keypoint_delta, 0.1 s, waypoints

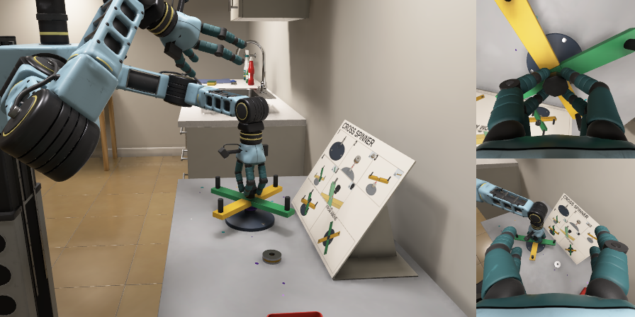R -49 47 881, 61 50 62, 78 -24 -58, 112, tips 19 -66 131, 19 66 131, -19 66 131, -19 -66 131. L 35 407 1064, 0 100 1, -38 -1 92, 14, tips 19 15 130, 19 -16 130, -19 -17 131, -19 17 130. Base. Camera 502, 0 29 96, 100 -1 0

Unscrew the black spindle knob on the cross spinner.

R500500501501500499501500499 L501500501496499480504499520t499488495i500519491m500522491r500479491 B500501500
